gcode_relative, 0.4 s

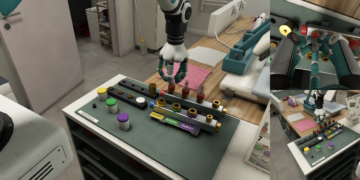R 689 -69 126, 0 0 -100, -68 -73 0, 25, tips 0 -20 147, 19 -6 147, 12 16 147, -12 17 146, -20 -6 146. Base. Camera 40 -318 538, 69 46 -56, 53 -85 -3

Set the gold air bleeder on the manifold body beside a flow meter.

G91 G1 X0.1 Y6.7 Z54.1 A0.0 B0.0 C4.0 S31.6
M100 (thumb) 0.0 -5.6 -0.1
M100 (index) 4.8 -2.0 0.0
M100 (middle) 2.5 4.3 0.2
M100 (ring) -3.0 4.2 0.0
M100 (little) -4.9 -1.5 -0.2
